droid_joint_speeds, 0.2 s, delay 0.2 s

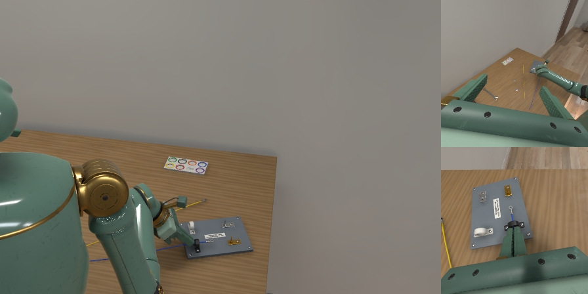R joints -8 12 18 118 20 -127 -61, 274 -510 40, -8 -65 -76, -99 10 1, 2. L joints 104 29 -70 128 91 -64 -139, 365 -79 461, 30 -81 -50, -94 -18 -28, 110. Torso joints 357. Base. Camera -1073 -70 1306, 78 -30 -56, -33 -94 5

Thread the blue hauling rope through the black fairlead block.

[0.02, -0.01, -0.01, -0.01, -0.01, -0.04, -0.01, 0.79, 0.00, 0.00, 0.00, 0.00, 0.00, 0.00, 0.00, 0.00, 0.000, 0.000, 0.000, 0.00]
